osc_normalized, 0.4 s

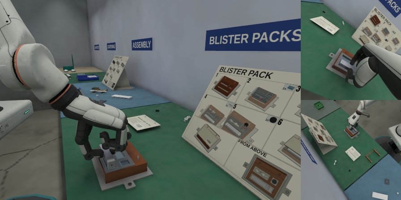R 554 -296 37, 4 3 -100, 96 26 4, 5, tips 24 47 155, 25 84 157, 9 62 97, -14 58 87, -30 57 78. Camera 589 -762 321, 17 95 -26, 98 -18 0

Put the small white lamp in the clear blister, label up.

[-0.003, -0.001, -0.019, 0.000, 0.000, 0.000, 0.98, 0.000, 0.000, 0.000, 0.000, 0.000, 0.000, 0.000, 0.000, 0.000, 0.000, 0.000, 0.000, 0.000, 0.000, 0.000]
